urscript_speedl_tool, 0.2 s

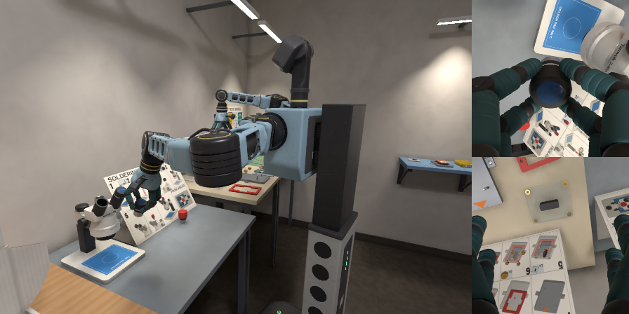R -75 182 1305, 0 100 0, -62 0 -78, 112, tips 19 -66 131, 19 66 131, -19 66 131, -19 -66 131. L -300 320 703, -33 93 16, -93 -35 8, 14, tips 19 15 130, 19 -15 131, -19 -11 129, -19 12 130. Base. Camera 559, 0 22 97, 100 -1 0

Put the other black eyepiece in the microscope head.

speedl(in_tool([0.000, 0.000, 0.000, 0.00, 0.00, 0.00]), a=5) # right
rq_move(0) # right
set_thumb([0.000, 0.000, 0.000]) # right
set_index([0.000, 0.000, 0.000]) # right
set_middle([0.000, 0.000, 0.000]) # right
set_ring([0.000, 0.000, 0.000]) # right
speedl(in_tool([0.053, 0.179, -0.080, -0.43, -0.12, 0.11]), a=5) # left
rq_move(255) # left
set_thumb([0.000, 0.000, 0.000]) # left
set_index([0.000, 0.000, 0.000]) # left
set_middle([0.000, 0.000, 0.000]) # left
set_ring([0.000, 0.000, 0.000]) # left
set_base([0.000, 0.000, 0.00])
